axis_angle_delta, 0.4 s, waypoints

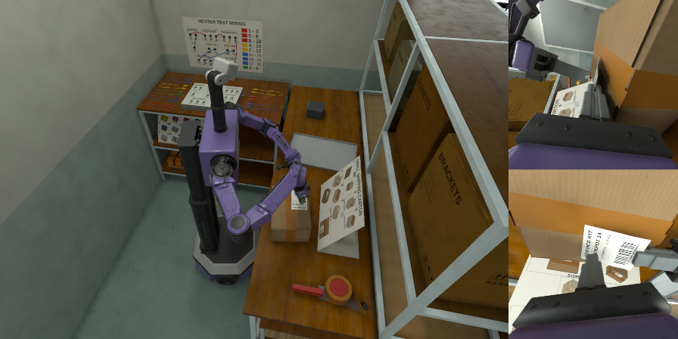R 444 -278 158, 22 6 -97, -29 96 0, 0. L 438 -187 137, 5 -99 -14, 1 14 -99, 0. Base. Camera 225 -1143 1276, -1 69 -72, 100 0 -1

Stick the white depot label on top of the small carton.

right position: 0.0 1.1 -2.9; rotation: 0.27 -0.18 0.94 0.6; gripper: 0.1
left position: 0.0 0.7 -0.8; rotation: -0.02 0.04 1.00 0.5; gripper: 0.0
base: 0.0 0.0 0.0
